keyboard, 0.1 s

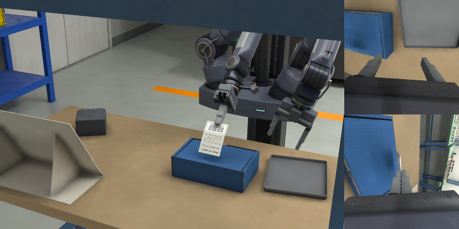R 148 672 1500, -35 65 -68, -29 -76 -58, 0. L 346 680 1384, -34 94 2, 83 31 -47, 86. Base. Camera 860, -1 39 92, 100 1 0

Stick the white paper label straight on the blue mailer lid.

R> f15 w1 x1
